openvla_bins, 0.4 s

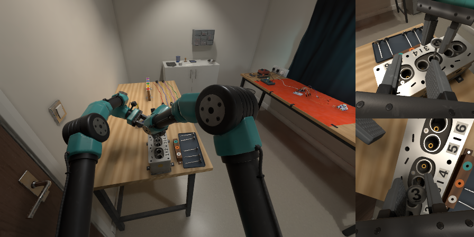R -124 87 820, -28 54 80, 80 -34 50, 31. L -190 25 859, 91 42 -2, -35 72 -60, 40. Camera 737, 0 -81 -59

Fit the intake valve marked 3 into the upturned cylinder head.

128 132 131 128 128 128 1 128 128 128 128 128 128 108
